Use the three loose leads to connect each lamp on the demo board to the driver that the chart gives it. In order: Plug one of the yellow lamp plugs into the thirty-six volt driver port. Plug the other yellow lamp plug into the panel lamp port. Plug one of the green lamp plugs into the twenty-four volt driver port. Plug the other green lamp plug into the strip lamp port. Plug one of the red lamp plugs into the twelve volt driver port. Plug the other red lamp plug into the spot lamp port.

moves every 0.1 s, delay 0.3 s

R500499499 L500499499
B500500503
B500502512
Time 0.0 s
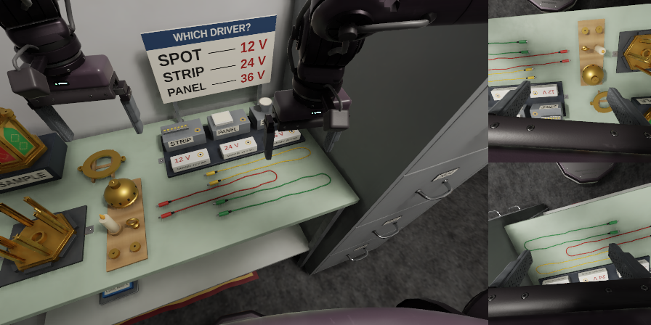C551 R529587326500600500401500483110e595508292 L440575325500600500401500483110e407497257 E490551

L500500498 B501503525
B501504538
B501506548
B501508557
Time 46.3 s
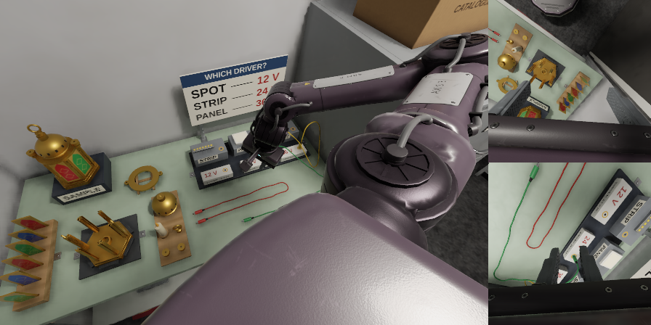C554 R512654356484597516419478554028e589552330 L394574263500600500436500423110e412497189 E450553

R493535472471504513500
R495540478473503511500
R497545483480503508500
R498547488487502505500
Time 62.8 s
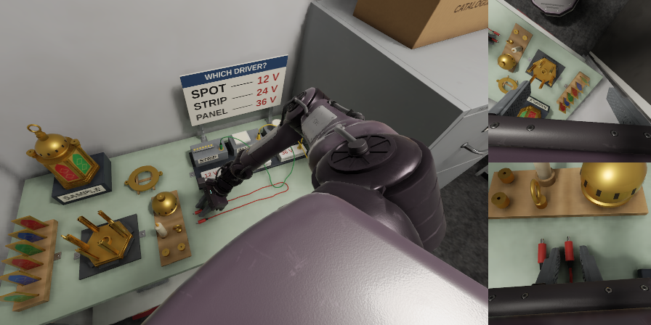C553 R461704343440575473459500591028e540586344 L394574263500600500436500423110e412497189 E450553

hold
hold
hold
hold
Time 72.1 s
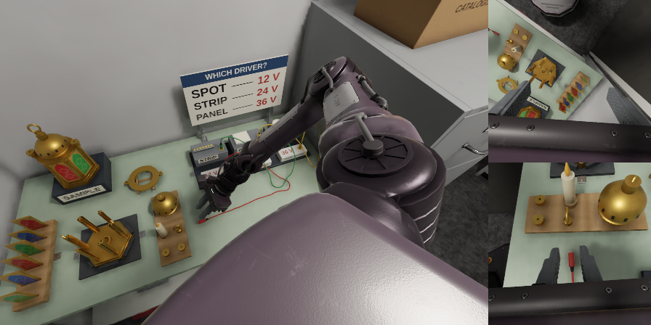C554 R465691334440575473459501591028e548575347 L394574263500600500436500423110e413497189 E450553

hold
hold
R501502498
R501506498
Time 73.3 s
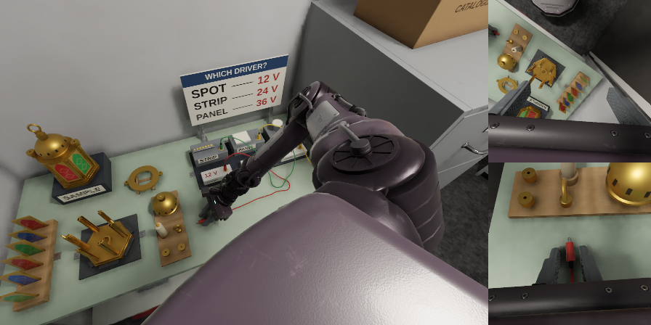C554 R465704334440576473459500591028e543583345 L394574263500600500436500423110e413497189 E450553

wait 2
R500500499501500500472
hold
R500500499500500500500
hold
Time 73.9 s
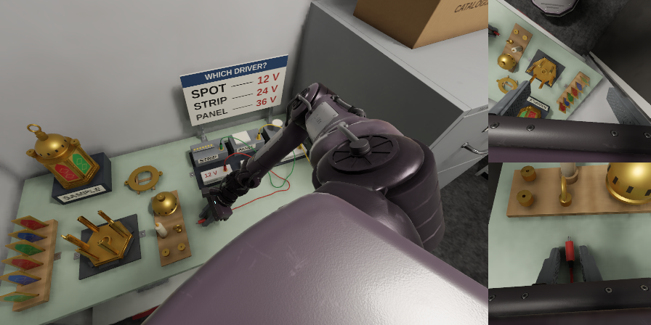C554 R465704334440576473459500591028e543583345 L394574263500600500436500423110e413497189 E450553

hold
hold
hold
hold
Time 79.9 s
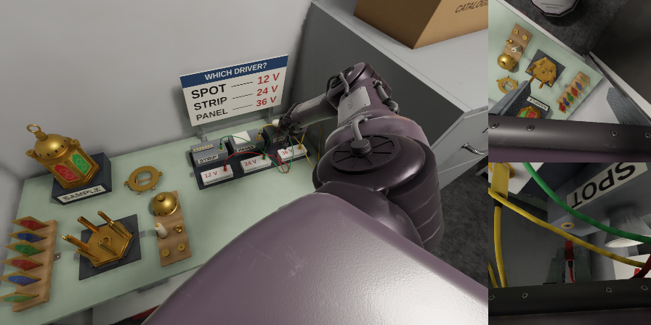C554 R559681438527562574406500534011e559574345 L394574263500600500436500423110e412497188 E450553

R499501498e500506498
R499503498e499509497
R501505498500500500500e496509498
R500505498e494509499
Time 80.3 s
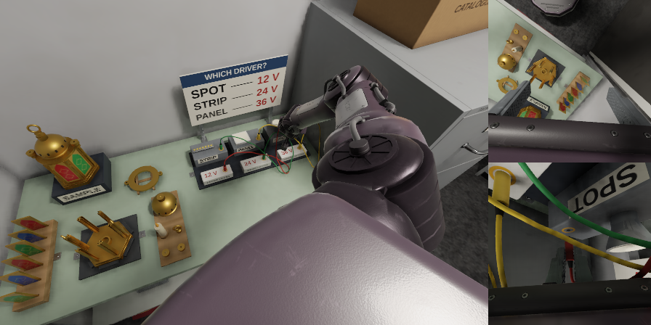C554 R558681438526562574406500534011e559575344 L394574263500600500436500423110e412497188 E450553

R500506498e494510498
R500506498
R499508497
R499510497
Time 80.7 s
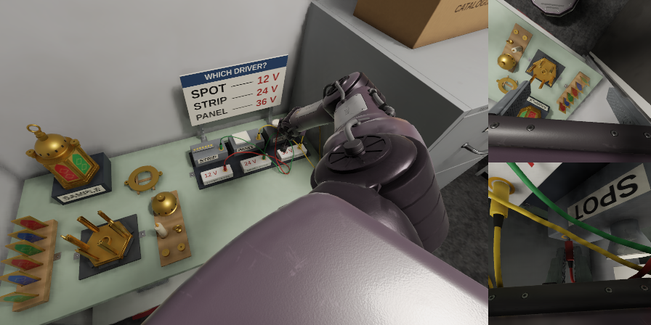C553 R558684438527562574406500534011e558578344 L394574263500600500436500423110e412497189 E450553

R499510497
R499511497
hold
hold
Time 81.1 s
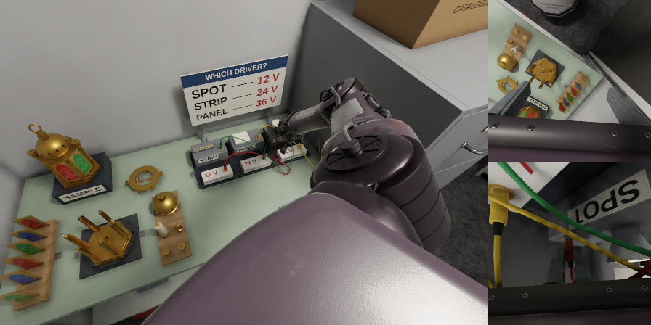C553 R559685439527561575406500534011e557580344 L394575263500600500436500423110e413497190 E450553

R499505498
R500502498
R500500498
R500498499
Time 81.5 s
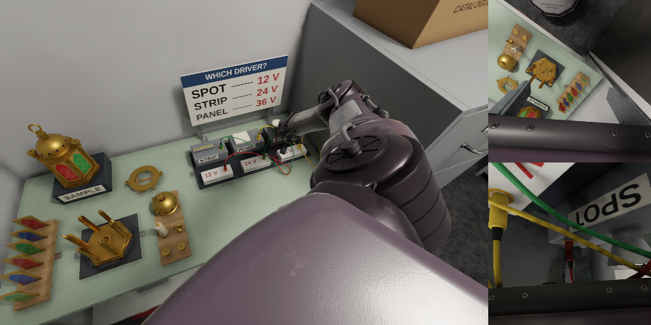C553 R559685438527561575406500534011e556581344 L394575263500600500436500423110e412497190 E450553

hold
hold
hold
hold
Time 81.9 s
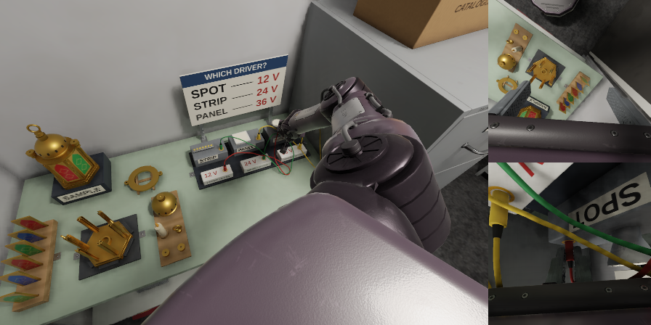C554 R558685438526562574406500534011e557579343 L394574263500600500436500423110e412497189 E450553

hold
hold
R500497498
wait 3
R500497498500500500517
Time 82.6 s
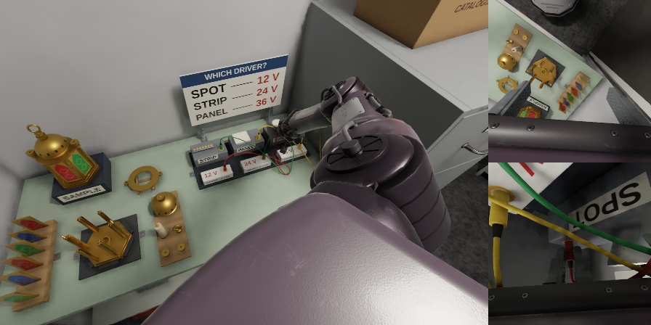C554 R558685437526562573406500534011e557579343 L394574263500600500436500423110e412497188 E450553

hold
hold
hold
hold
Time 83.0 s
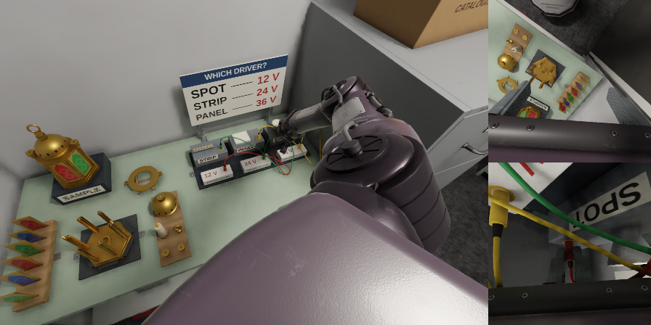C554 R558685437526563573406500534011e557579343 L394574262500600500436500423110e412497188 E450553

hold
hold
R500499499
hold
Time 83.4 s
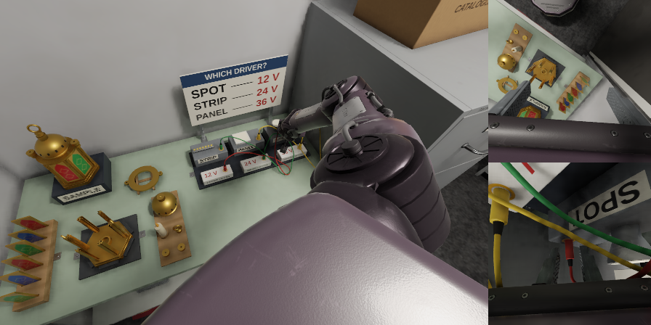C554 R558685438526563573406500534028e558579343 L394574263500600500436500423110e412497189 E450553

hold
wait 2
R498493493
R496486487
R494473482
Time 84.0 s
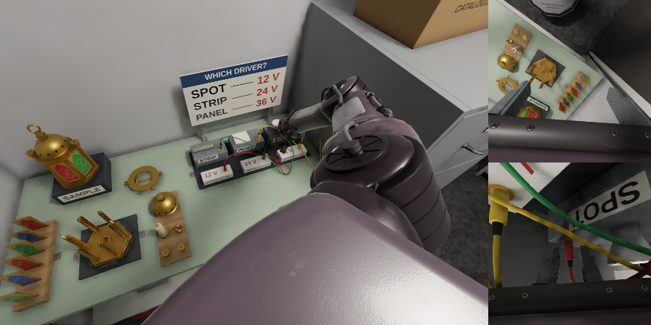C554 R558685437526563573406500534028e557579343 L394574263500600500436500423110e412497188 E450553

R494460479
R496448486
R499441494499500501500
R500444498493500503500
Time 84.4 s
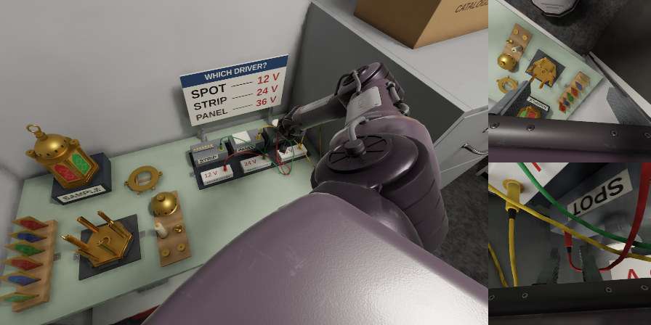C554 R556671430526563573406500533028e568567342 L394574263500600500436500423110e412497188 E450553

R499452499486500505500
R497463496478500507500
R495471492472500509500
R491479484473501510500
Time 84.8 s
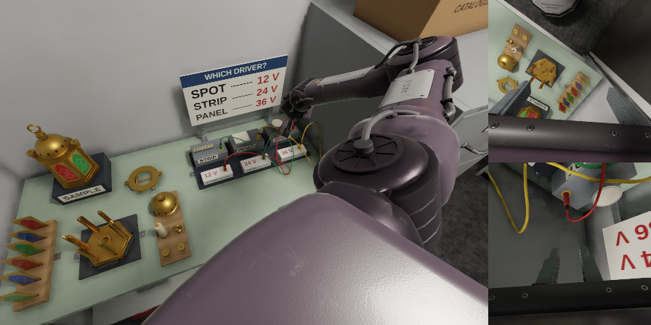C554 R555651430523571567406500533028e580555337 L394574263500600500436500423110e412497189 E450553

R486487476478501508500
R486494476487501505500
R489498481
R495499488499500500500
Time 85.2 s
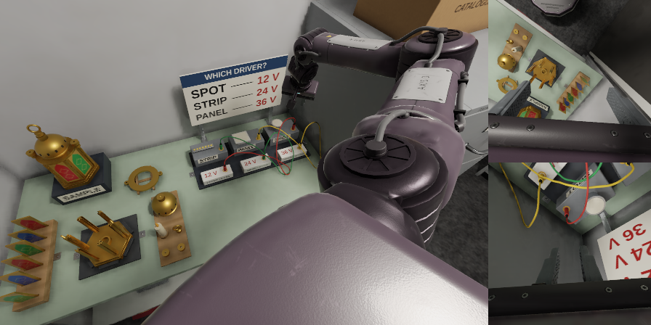C554 R551642423513592536406500533028e579554337 L394574263500600500436500423110e412497188 E450553

hold
hold
hold
hold
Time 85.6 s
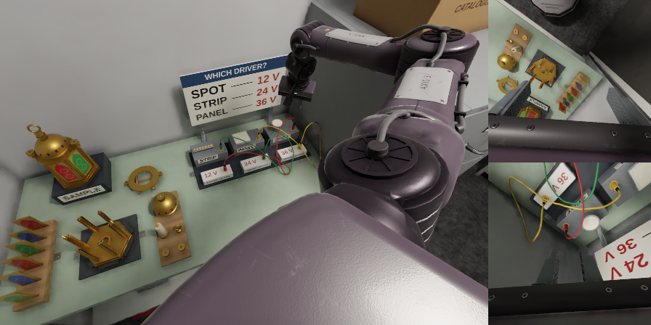C554 R548641419511594532406500534028e580553337 L394574263500600500436500423110e412497189 E450553

hold
hold
hold
hold
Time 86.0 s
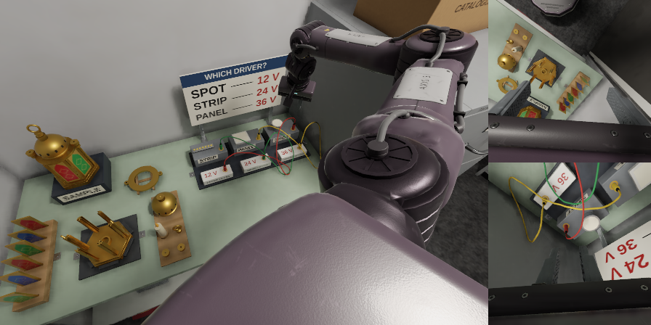C554 R548642419511594532406500533028e580553337 L394574263500600500436500423110e412497188 E450553

hold
hold
hold
hold
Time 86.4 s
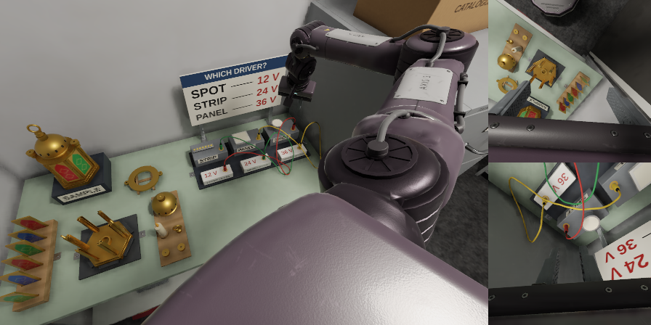C554 R548642419511594532406500534028e580553337 L394574263500600500436500423110e412497189 E450553

hold
hold
hold
hold
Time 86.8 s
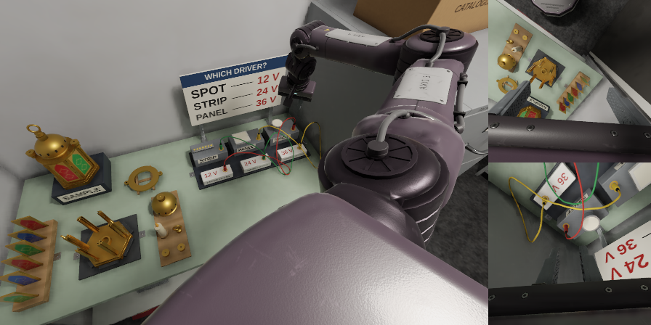C554 R548642419511594532406500534028e580553337 L394574263500600500436500423110e412497189 E450553

hold
hold
hold
hold
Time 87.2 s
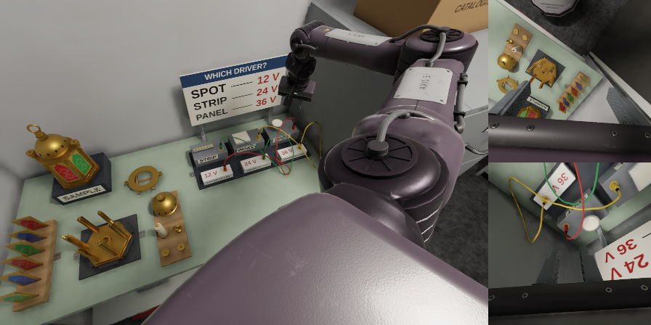C554 R548642419511594532406500534028e580553337 L394574263500600500436500423110e412497189 E450553

done
